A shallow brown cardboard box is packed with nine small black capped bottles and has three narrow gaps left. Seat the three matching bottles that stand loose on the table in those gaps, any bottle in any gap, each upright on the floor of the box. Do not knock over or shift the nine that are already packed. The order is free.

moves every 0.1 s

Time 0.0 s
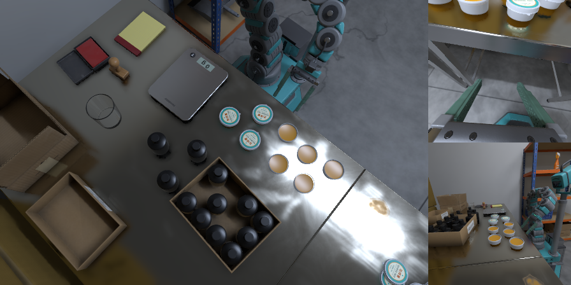C572 R563734361458573446420499560080e552671443

R499500500
R499498501
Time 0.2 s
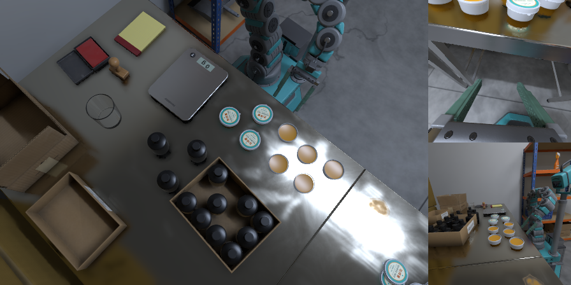C572 R563734361458573446420499560080e552671443

R499491501e500492500
R499484500e500484500
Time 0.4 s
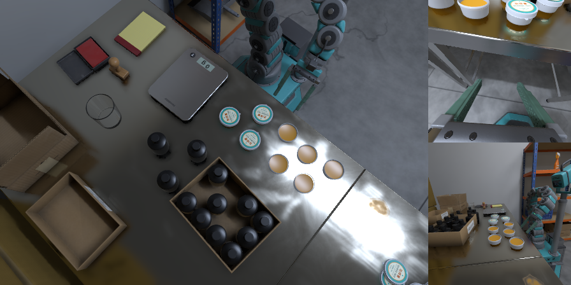C572 R563731361458573446420499560080e551670443

R499479500e500479500
R499474501e499478500
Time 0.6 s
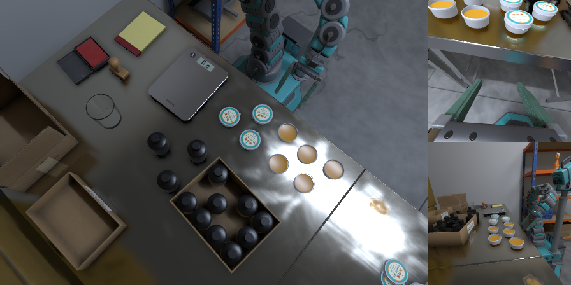C572 R563726361458573446420499560080e551665443

R500476501e500479500
R500480500e501480500
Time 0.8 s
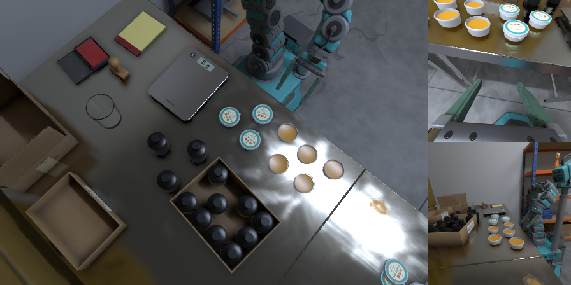C572 R563721361458573446420499560080e551660443

R499480500e500480500
R499480500e500480500
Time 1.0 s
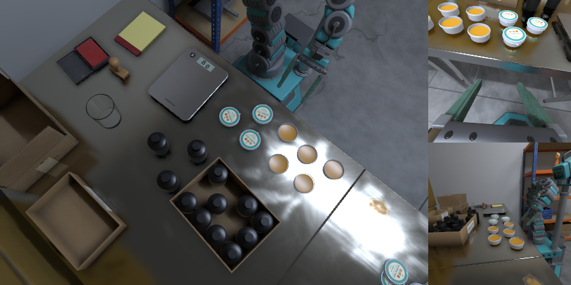C572 R563716361458573446420499560080e551656443

R499480500e500480500
R499479501e500480500
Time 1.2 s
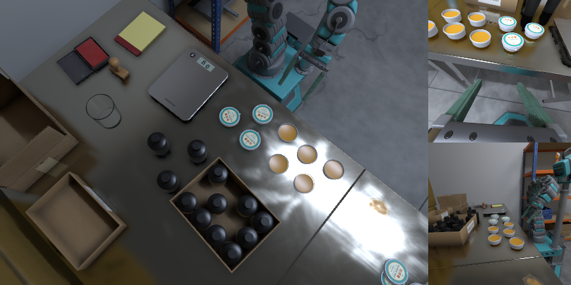C572 R563712361458573446420499560080e551651443

R499482501e500481500
R499489500e501484500
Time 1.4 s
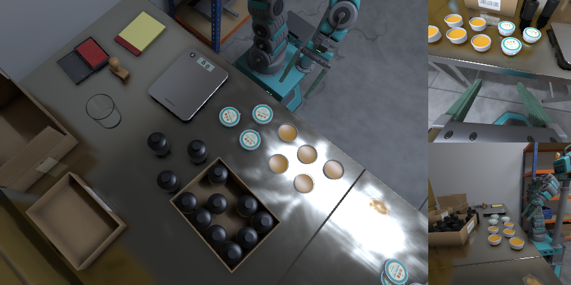C572 R563709361458573446420499560080e551647443

hold
hold
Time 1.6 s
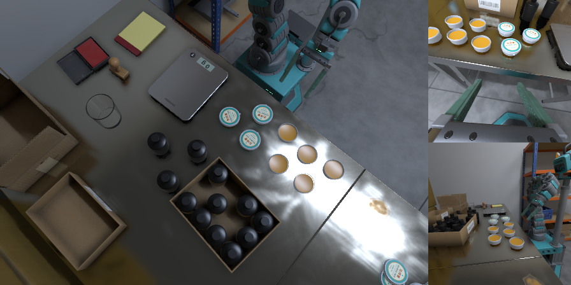C572 R563708361458573446420499560080e552645443

hold
hold
hold
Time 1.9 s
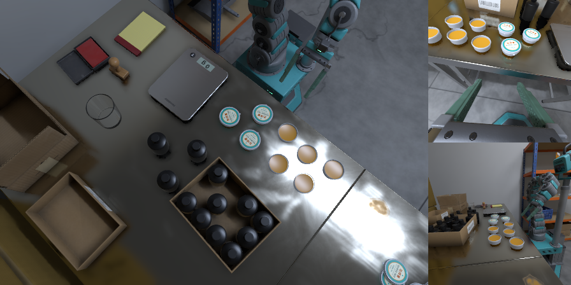C572 R563708361458573446420499560080e552645443

R495495496497500501470
R489490489494500502500
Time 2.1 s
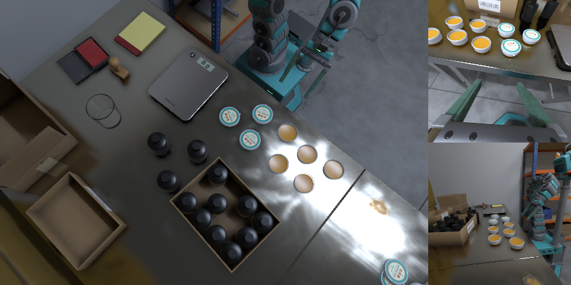C572 R562707360458572445420500560080e552645443

R481483482491500504500
R475476476488500507500
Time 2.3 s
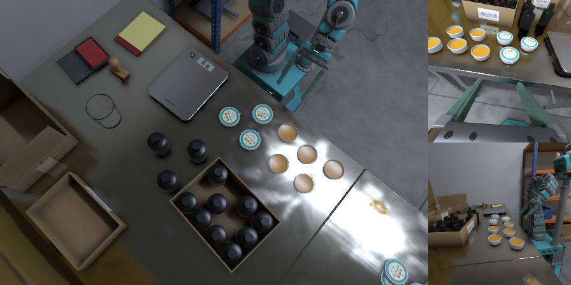C572 R558704356456567441420501560074e552645445

R469469472484500510500
R465465471483499511500
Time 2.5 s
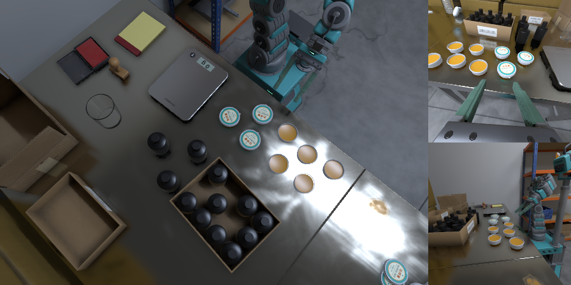C572 R554700352452560436420501561060e555646447

R463463471483498513500e513506512
R462463472483498515500e518507509
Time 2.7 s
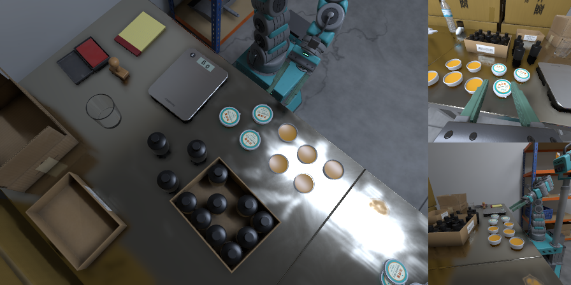C572 R544690343447543427420502560050e557647449

R462466472484496516500e513508502
R462469471485495516500e502508494
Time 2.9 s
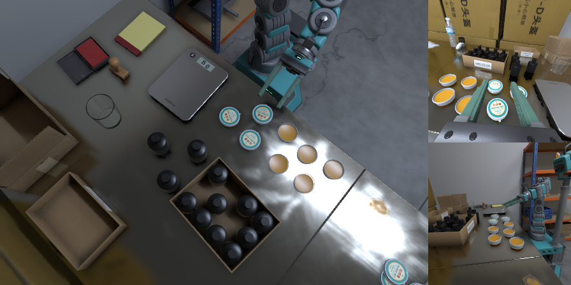C572 R538684339444532423419499559050e561649449

R466478473488494512500e498507490
R471487476492494509500e501505488
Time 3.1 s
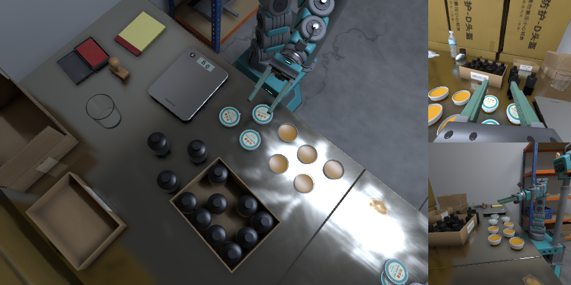C572 R528678331445515418417496555050e560650446

R472492477494493506500e493503485
R469496475496492502500e473502484
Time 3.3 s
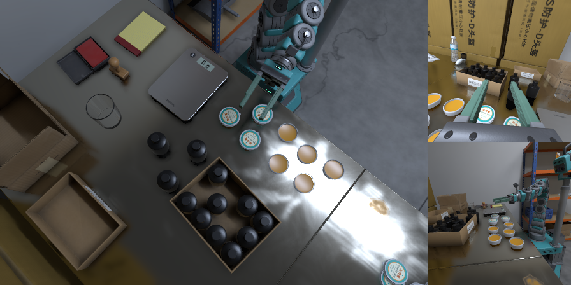C572 R522676325448509415414494551050e559651443

R466499474497492498500e454504484
R461499474500492492500e456501485
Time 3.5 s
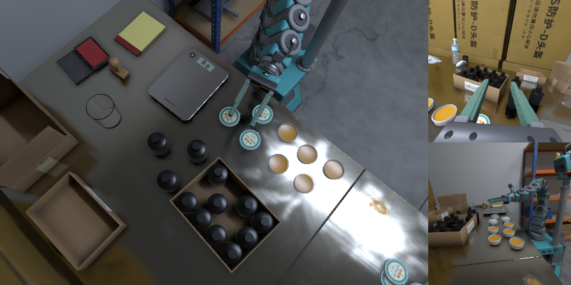C572 R517676321452508413412494548050e550651439

R457498475504492488500
R462497482507494488500
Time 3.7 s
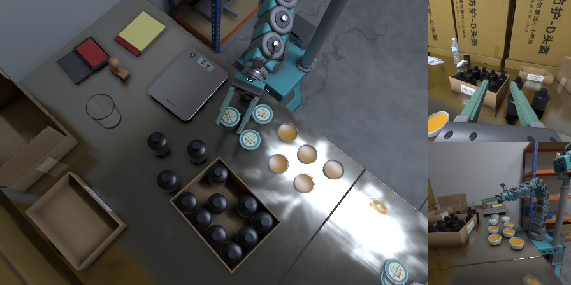C572 R509676315458513410410500543050e545650435

R472495490507496490500
R481495493507496492500e522490470
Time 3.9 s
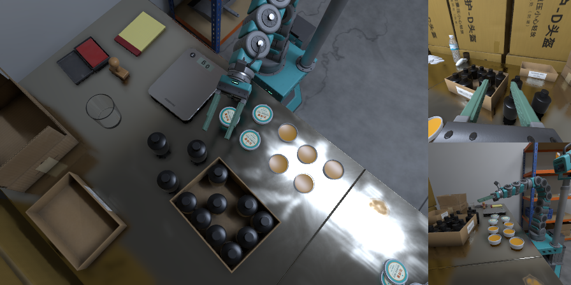C572 R500675311463523410408507539050e551646428

R483498494509496492500e509493470
R483498495510497492500e502495471
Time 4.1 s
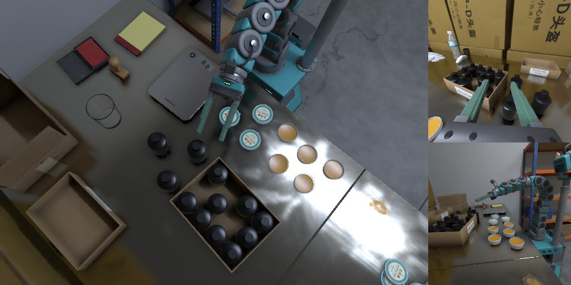C572 R496675309467531411408509538050e554645421

R482501496513499493500e501497466
R483505497516500493500e496499463
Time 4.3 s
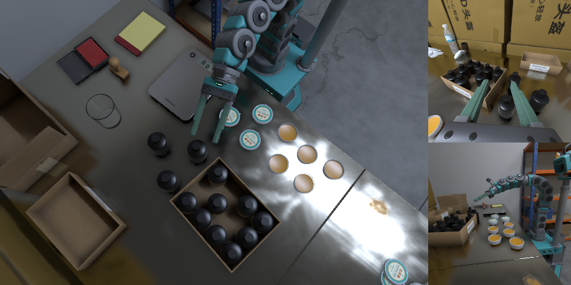C572 R492675308469542415408510539050e555644414

R485507499518502494500e491501464
R486509501519504496500
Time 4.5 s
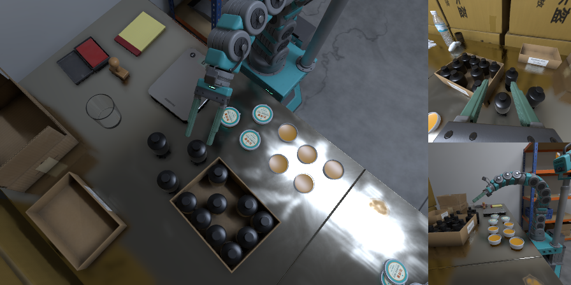C572 R489677308469554422409508542050e554644406

R489510502518504498500
R493507502513504499500
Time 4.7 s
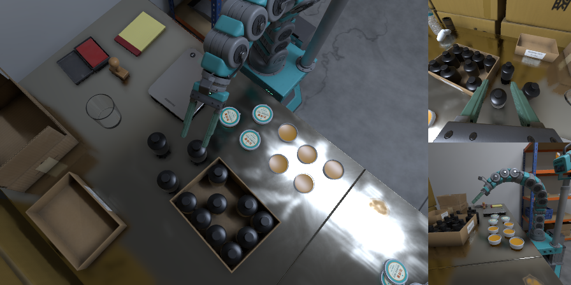C572 R487679308467565432411503546050e551645399

R496505502508503500500
hold
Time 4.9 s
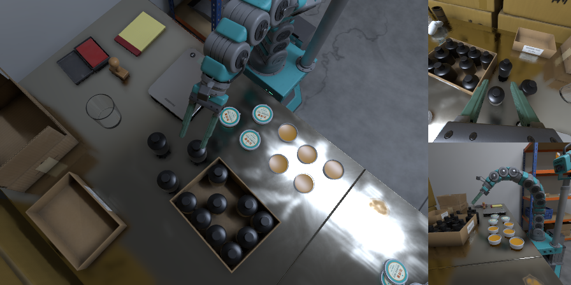C572 R486681308465570437412500548050e550646396

hold
hold
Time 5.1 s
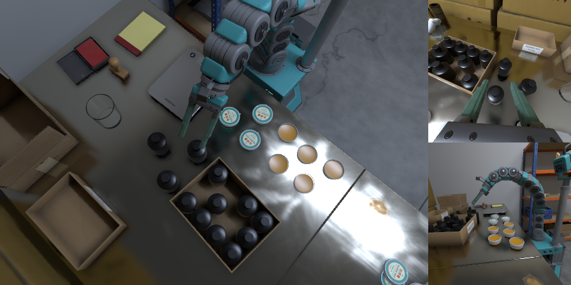C572 R486681308465570438412500548050e550646396

hold
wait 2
R500498502
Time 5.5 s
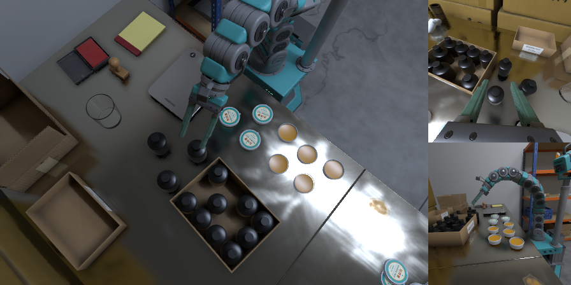C572 R486681308466570437412500548050e550646396

hold
hold
hold
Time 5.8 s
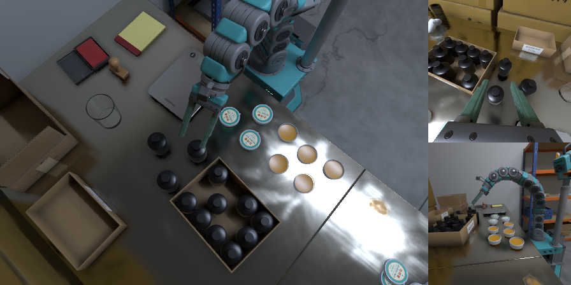C572 R486681309466570437412500548050e550646396

R501504501
R502511500500500500490
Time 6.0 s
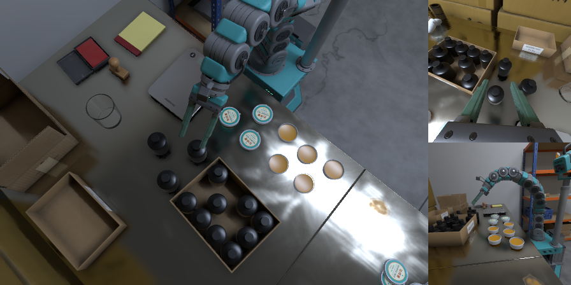C572 R486681308466570437412500548050e550646396

R503517500500499500500
R503521500
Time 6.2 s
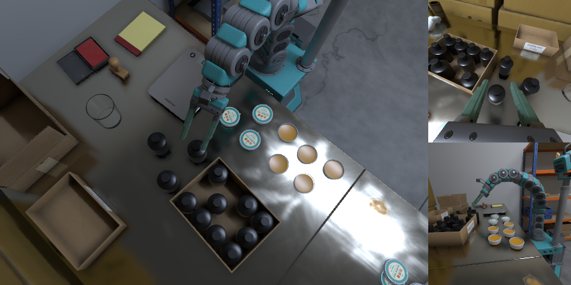C572 R486685308466570437412500547049e552647395

R503518500
R501514500
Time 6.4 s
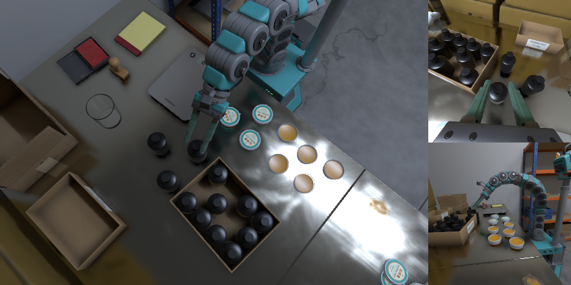C572 R487690308466570437412500547040e553649395

R500511501
R501509502
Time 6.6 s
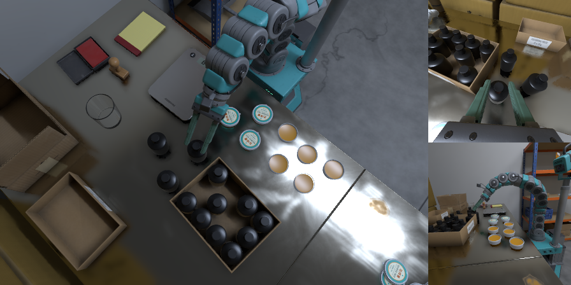C572 R487692308466570437412500547040e554650395

R501504502
hold
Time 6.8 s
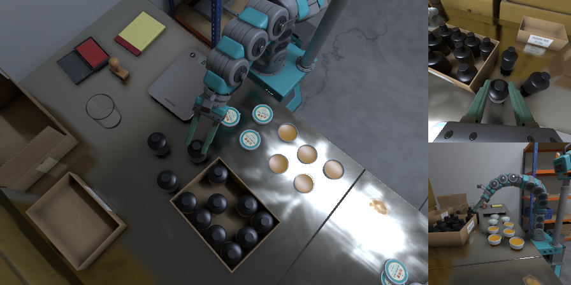C572 R487694308466570437412500547040e554650394

hold
R500500501500500500460
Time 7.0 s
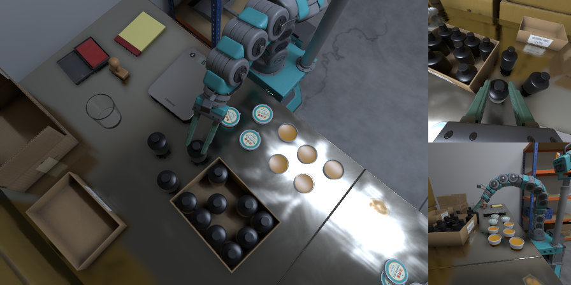C572 R487694308466570437412500547040e554650394

hold
hold
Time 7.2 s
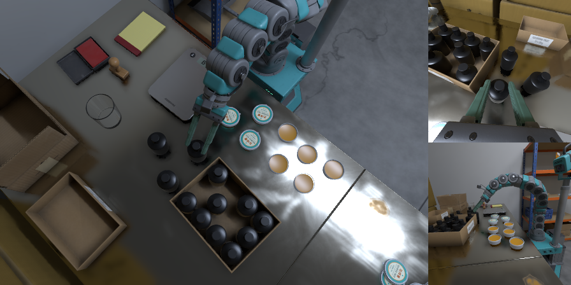C572 R487694308466570437412500547036e554650394

hold
hold
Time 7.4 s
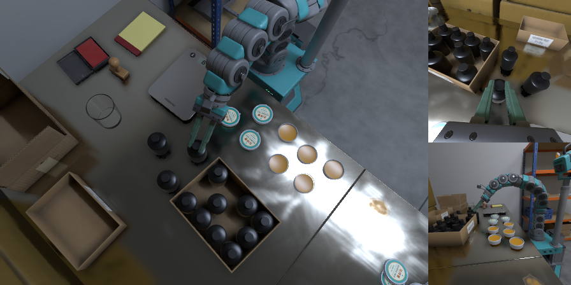C572 R487694308466570437412500547022e554650394

hold
hold
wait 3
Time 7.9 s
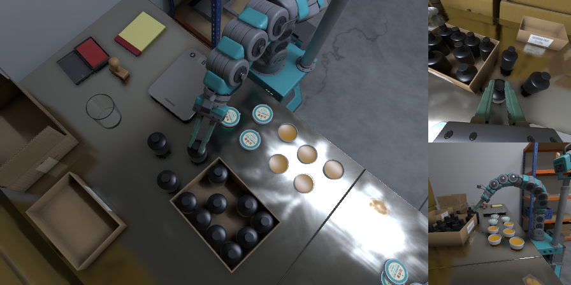C572 R487694308466570437412500547022e554650394

R500491501
R500482501
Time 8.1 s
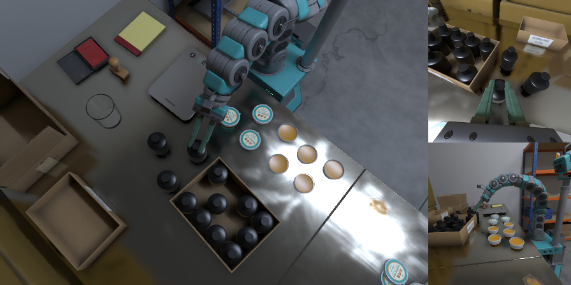C572 R487693308466570437412500547022e554650394

R500471501
R500462500
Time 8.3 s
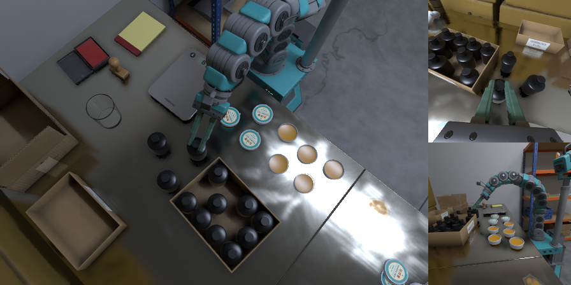C572 R487687308466570438412500547022e553648395

R503457497
R508459491499499500500
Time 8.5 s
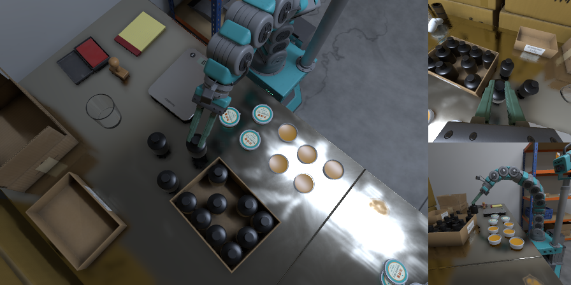C572 R488678307466570438412499548022e550646395

R518470479499495499500
R529482468499490499500
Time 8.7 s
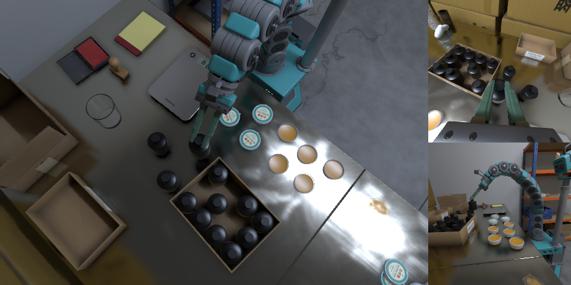C572 R490672304466570437412499547022e546645393

R534492462499489500500
R535497461499490500500e481510479
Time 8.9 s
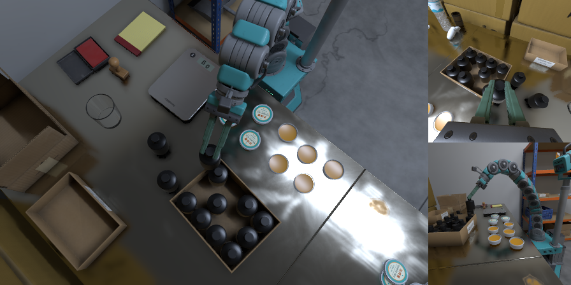C572 R499669294472570435408499538022e541647390

R532502464499491499500e480512477
R528503468499492499500e483513476
